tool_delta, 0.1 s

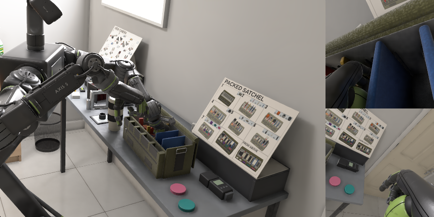R -40 446 964, 17 98 4, 96 -17 20, 45, tips 15 6 124, 15 87 125, 6 44 74, -10 40 66, -21 39 60. L 80 750 1386, -2 100 -5, -54 -5 -84, 36, tips 15 -12 124, 15 -81 125, 6 -45 62, -10 -43 56, -22 -42 51. Base. Camera 814, 5 38 92, 99 -12 0

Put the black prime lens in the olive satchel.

R500500500500500500501t500500500m500500499r500500499l500500500 L500500503500500500485t501479497i502521497m500500500r500500500l501501501 B500500500
